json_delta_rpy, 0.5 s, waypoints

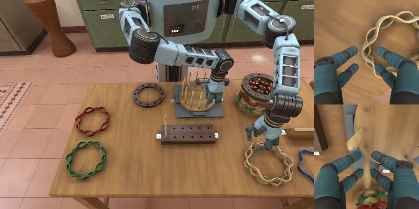R 366 73 82, 0 0 -100, -98 21 0, 17, tips 19 -17 131, 19 16 131, -19 12 131, -19 -13 130. L 612 165 77, 0 0 -100, 95 32 0, 31, tips 19 24 131, 19 -23 131, -19 -23 131, -19 23 131. Base. Camera 894 -263 742, -64 9 -76, 20 98 -5

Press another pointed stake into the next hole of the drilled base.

{"right": {"position": {"x": 15.2, "y": -49.4, "z": 94.9}, "rotation": {"roll": -0.3, "pitch": 0.1, "yaw": 7.5}, "grip": 0.18, "thumb": {"thumb_x": 0.0, "thumb_y": -1.9, "thumb_z": 0.0}, "index": {"index_x": 0.0, "index_y": 1.6, "index_z": 0.2}, "middle": {"middle_x": 0.0, "middle_y": 4.9, "middle_z": 0.5}, "ring": {"ring_x": 0.0, "ring_y": -4.3, "ring_z": 0.9}}, "left": {"position": {"x": -0.2, "y": 0.1, "z": 0.1}, "rotation": {"roll": 0.1, "pitch": 0.0, "yaw": 0.0}, "thumb": {"thumb_x": 0.0, "thumb_y": -0.2, "thumb_z": 0.1}, "index": {"index_x": 0.0, "index_y": -0.3, "index_z": 0.1}, "middle": {"middle_x": 0.0, "middle_y": -0.3, "middle_z": 0.1}, "ring": {"ring_x": 0.0, "ring_y": 0.3, "ring_z": 0.1}}, "base": {"forward": -0.1, "left": -0.1, "turn_left": 0.0}}
